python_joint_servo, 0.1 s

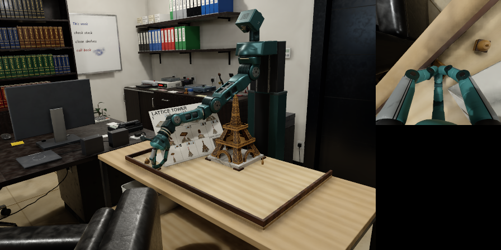R joints 4 58 31 17 -36 147, 774 -44 34, 27 -10 -96, -93 -29 -24, 0, tips 0 -8 152, 7 4 152, -6 4 153. Torso joints 559. Base. Camera 1519 1058 594, -64 -72 -26, -74 67 -4
arm.servo_j([0.074, 1.004, 0.538, 0.298, -0.624, 2.564])
arm.gripper.move(0.000)
arm.move_thumb(0.000, -0.008, 0.152)
arm.move_index(0.007, 0.004, 0.152)
arm.move_middle(-0.006, 0.004, 0.153)
torso.move(0.559)
base.move(0.000, 0.000, 0.000)

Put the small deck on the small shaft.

arm.servo_j([0.068, 0.989, 0.565, 0.285, -0.635, 2.580])
arm.move_thumb(0.000, -0.005, 0.151)
arm.move_index(0.003, 0.002, 0.150)
arm.move_middle(-0.002, 0.001, 0.150)
